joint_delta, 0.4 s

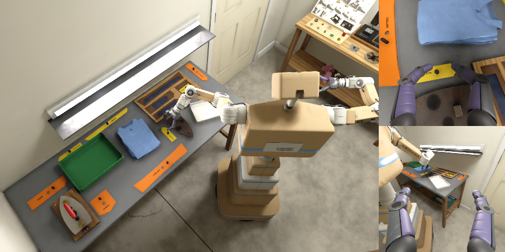R joints 36 72 -29 94 -58 59 132, 368 -283 332, 10 98 -17, 99 -10 -4, 126, tips 0 -74 146, 0 74 147. L joints 50 0 76 91 71 -12 50, 178 662 87, -37 53 -76, 82 58 0, 38, tips 0 28 146, 0 -27 147. Torso joints 541. Base. Camera -779 470 1684, 51 2 -86, 3 -100 0

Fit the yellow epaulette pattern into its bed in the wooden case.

R500501502501500500502500 L542519559446496581578501t500501500i500500500 T499 B500500500
